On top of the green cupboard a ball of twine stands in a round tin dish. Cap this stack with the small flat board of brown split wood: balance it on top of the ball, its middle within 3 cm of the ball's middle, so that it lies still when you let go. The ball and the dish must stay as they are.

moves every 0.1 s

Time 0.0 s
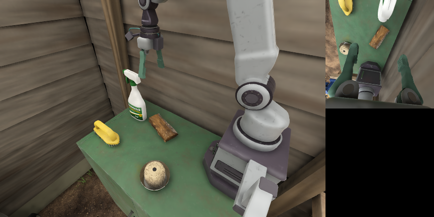C540 R489562380499600500561501579100

hold
R502506499500501500500
R504516498500503500500
R507529496500505500500
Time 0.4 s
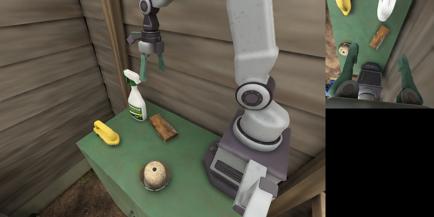C540 R490566380499600500563501577100

R510541494500506500500
R512548494500507500500
R511550494500508500500
R510550494500508500500
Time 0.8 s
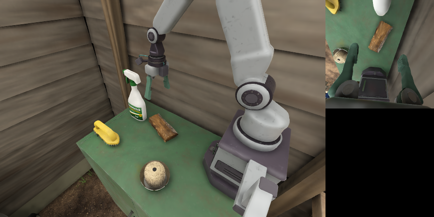C540 R495587377499600500571500570100

R509551494500508500500
R508551495500508500500
R507552496500508500500
R505548497500507500500
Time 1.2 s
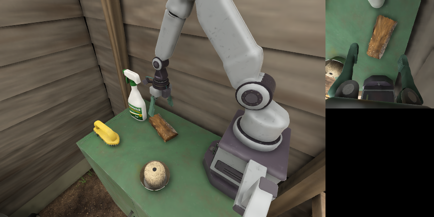C540 R498610376500600500579500561100

R503542498500507500500
R502533499500505500500
R501522500500503500500
R500512500500502500500
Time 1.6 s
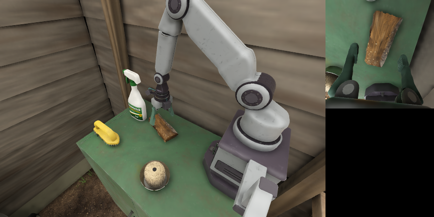C540 R499622375500600500583500556100

hold
hold
hold
R500500500
R500502500
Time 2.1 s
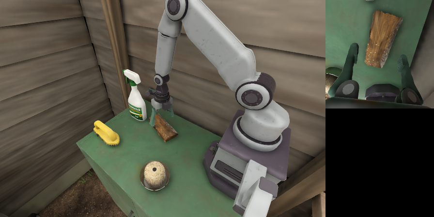C540 R499623375500600500583500555100

R501511501
R501520501501500500500
R501524500
R501522500
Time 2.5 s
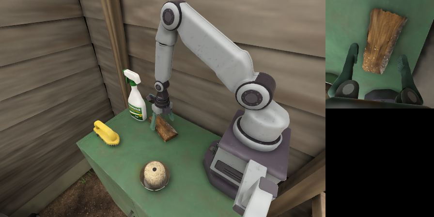C540 R499631375500600500583500555100

R501517500
R500511500500500500460
R500505500500500500460
R500502500500500500460
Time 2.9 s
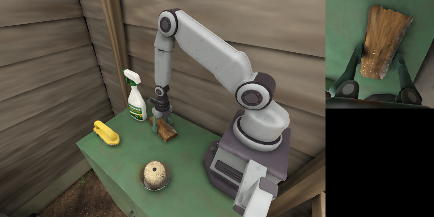C540 R499635376500600500583500555074

R500501500500500500460
R500501500500500500490
R500501500500500500490
R500501500500500500490
hold
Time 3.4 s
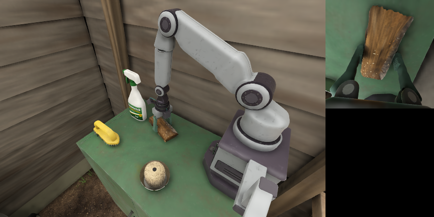C540 R499635376500600500583500555073

hold
R500494499
R500486497
R499475490499500500500
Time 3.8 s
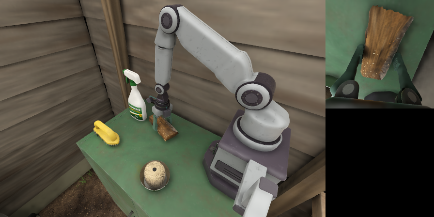C540 R499631375500600500583500555073

R498468482
R497467472
R496469463500500500500
R495474457
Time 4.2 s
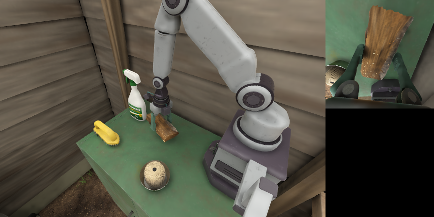C540 R498618361500600500583500555073

R495478454
R495483452
R495486450
R495489449
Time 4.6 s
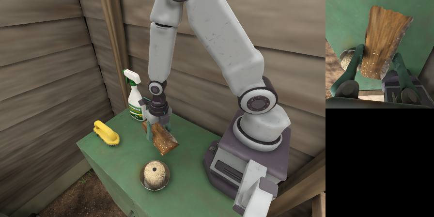C540 R496611341500600500583500555073

R495492449
R495495449
R494498450
R494502455
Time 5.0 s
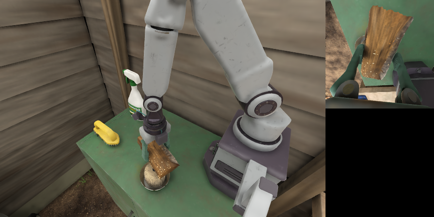C540 R494609319500600500583500555073

R495505463
R497507476
R498508487500500500500
R499506495
